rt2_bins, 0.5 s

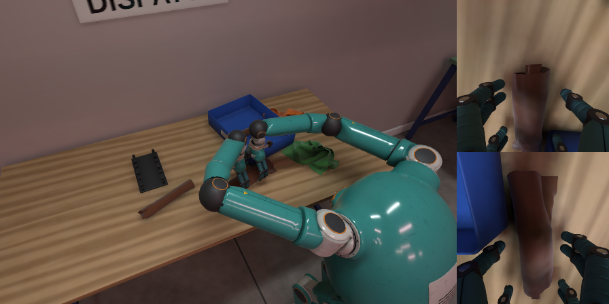R 508 133 44, 0 -1 -100, -100 -4 0, 90, tips 0 -54 146, 12 53 147, -12 53 147. L 504 235 43, -1 0 -100, 100 5 -1, 89, tips 0 54 146, 12 -53 147, -12 -52 147. Base. Camera -80 675 977, 57 -39 -72, -56 -83 1

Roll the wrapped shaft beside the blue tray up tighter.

0 128 128 112 128 128 128 73 128 128 128 128 128 128 128 128 128 128 128 110 128 128 128 73 128 128 128 128 128 128 128 128 128 128 128 128
